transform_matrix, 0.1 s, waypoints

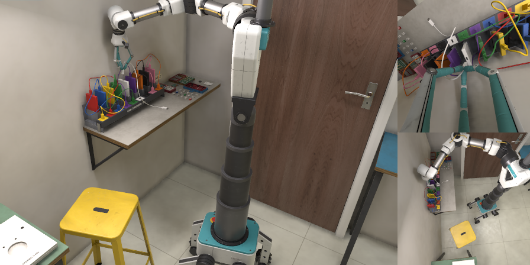R 705 -344 1071, 8 -20 -98, 94 34 0, 1, tips 0 -7 200, 5 3 199, -6 4 200. Base. Camera -104 1242 1737, 20 -83 -52, -97 -25 4
matrix: -0.333 0.940 0.076 0.705 0.918 0.341 -0.203 -0.344 -0.216 0.002 -0.976 1.071; gripper: 0.001; thumb: 0.000 -0.007 0.200; index: 0.005 0.003 0.199; middle: -0.006 0.004 0.200
base: 0.000 0.000 0.000

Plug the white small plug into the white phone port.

matrix: -0.364 0.929 0.068 0.706 0.878 0.366 -0.308 -0.339 -0.311 -0.052 -0.949 1.060; gripper: 0.000; thumb: 0.000 0.002 0.197; index: -0.005 -0.003 0.195; middle: 0.006 -0.003 0.195
